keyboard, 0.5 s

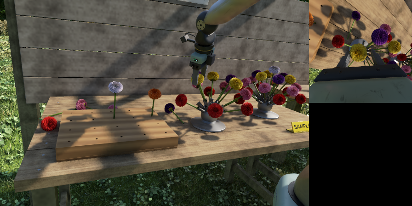R 196 141 824, 9 92 38, 57 -36 74, 63. Base. Camera 349, 2 30 95, 100 -8 0

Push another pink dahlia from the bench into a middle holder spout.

> a2 r16 s6
